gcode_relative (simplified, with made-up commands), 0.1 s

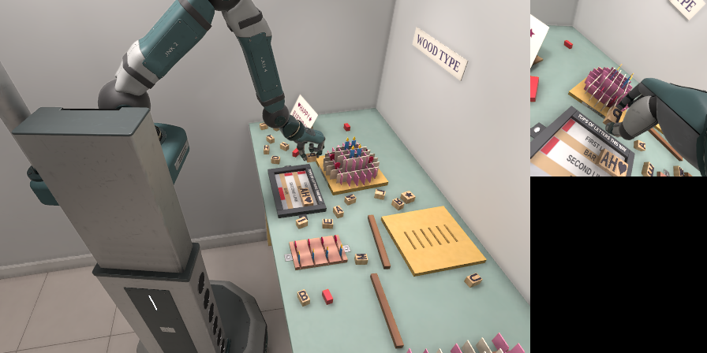R 287 -445 130, 12 -1 -99, 28 -96 4, 15, tips 14 27 124, 15 68 125, 7 45 62. Base. Camera -608 -423 824, 74 11 -66, 11 -99 -5

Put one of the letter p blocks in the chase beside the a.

G91 G1 X-9.3 Y7.4 Z-16.7 A-0.1 B-0.2 C-0.7 S0.1
